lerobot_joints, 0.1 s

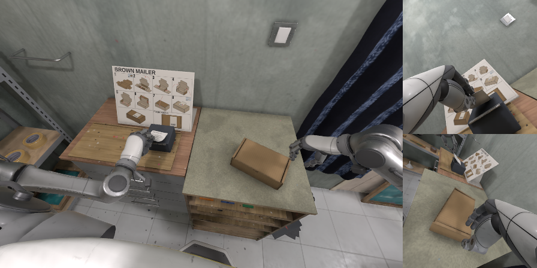R joints 23 62 -29 123 74 -62 -13, 535 -262 998, 0 1 -100, 48 88 1, 32, tips 15 26 134, 24 75 136, 6 75 135, -11 76 132. L joints 16 75 -80 126 -62 -79 125, 472 331 1008, 76 8 -65, -65 -7 -76, 0, tips 18 -45 133, 24 -56 135, 7 -59 135, -11 -51 130. Torso joints 846. Base. Head 15 50. Camera 128 20 1540, 62 17 -77, 26 -97 0
{"right_j1.pos": 22.5, "right_j2.pos": 61.8, "right_j3.pos": -29.3, "right_j4.pos": 123.4, "right_j5.pos": 74.0, "right_j6.pos": -62.5, "right_j7.pos": -12.8, "right_grip.pos": 31, "right_thumb_x.pos": 14.6, "right_thumb_y.pos": 26.4, "right_thumb_z.pos": 134.3, "right_index_x.pos": 24.4, "right_index_y.pos": 74.8, "right_index_z.pos": 135.6, "right_middle_x.pos": 6.4, "right_middle_y.pos": 74.7, "right_middle_z.pos": 135.1, "right_ring_x.pos": -11.5, "right_ring_y.pos": 75.5, "right_ring_z.pos": 131.8, "left_j1.pos": 16.4, "left_j2.pos": 75.2, "left_j3.pos": -80.0, "left_j4.pos": 125.6, "left_j5.pos": -62.0, "left_j6.pos": -79.2, "left_j7.pos": 124.8, "left_grip.pos": 0, "left_thumb_x.pos": 17.8, "left_thumb_y.pos": -45.2, "left_thumb_z.pos": 133.0, "left_index_x.pos": 24.5, "left_index_y.pos": -56.2, "left_index_z.pos": 135.5, "left_middle_x.pos": 6.8, "left_middle_y.pos": -58.8, "left_middle_z.pos": 134.8, "left_ring_x.pos": -11.2, "left_ring_y.pos": -51.3, "left_ring_z.pos": 130.0, "t1.pos": 845.8, "forward.pos": 0.0, "left.pos": 0.0, "turn_left.pos": 0.0, "pan.pos": 15.0, "tilt.pos": 50.0}

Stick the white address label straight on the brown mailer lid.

{"right_j1.pos": 22.5, "right_j2.pos": 61.7, "right_j3.pos": -29.4, "right_j4.pos": 123.3, "right_j5.pos": 74.0, "right_j6.pos": -62.5, "right_j7.pos": -12.8, "right_grip.pos": 31, "right_thumb_x.pos": 14.2, "right_thumb_y.pos": 26.2, "right_thumb_z.pos": 134.3, "right_index_x.pos": 24.4, "right_index_y.pos": 75.0, "right_index_z.pos": 135.6, "right_middle_x.pos": 6.4, "right_middle_y.pos": 74.5, "right_middle_z.pos": 135.2, "right_ring_x.pos": -11.5, "right_ring_y.pos": 75.8, "right_ring_z.pos": 131.8, "left_j1.pos": 17.6, "left_j2.pos": 76.3, "left_j3.pos": -78.5, "left_j4.pos": 132.4, "left_j5.pos": -57.6, "left_j6.pos": -79.6, "left_j7.pos": 118.9, "left_grip.pos": 0, "left_thumb_x.pos": 16.8, "left_thumb_y.pos": -56.3, "left_thumb_z.pos": 128.9, "left_index_x.pos": 22.5, "left_index_y.pos": -46.3, "left_index_z.pos": 131.5, "left_middle_x.pos": 6.6, "left_middle_y.pos": -54.8, "left_middle_z.pos": 132.8, "left_ring_x.pos": -11.2, "left_ring_y.pos": -51.2, "left_ring_z.pos": 130.2, "t1.pos": 845.7, "forward.pos": 0.1, "left.pos": 0.0, "turn_left.pos": 0.0, "pan.pos": 15.0, "tilt.pos": 50.0}
